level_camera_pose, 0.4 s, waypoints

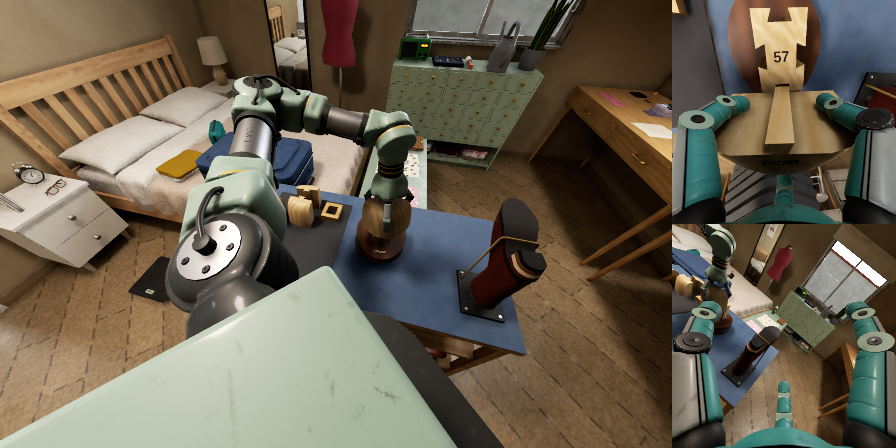R 460 198 11, -11 7 99, 99 -6 12, 142, tips 0 -82 147, 71 41 147, -71 41 147. L 144 469 438, 11 99 -3, 95 -9 31, 80, tips 0 49 147, 41 -29 147, -39 -21 148. Base. Head 58 49. Camera 687, 0 76 66, 100 0 0
R615549253489507599599494512142t500500500i500500500m500500500 L536617359511599497595491531080t500500500i500500500m500500500 B500500500 E500500

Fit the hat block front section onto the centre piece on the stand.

L538619359501600499595499531065t500494499i488500499m519510496 E499500
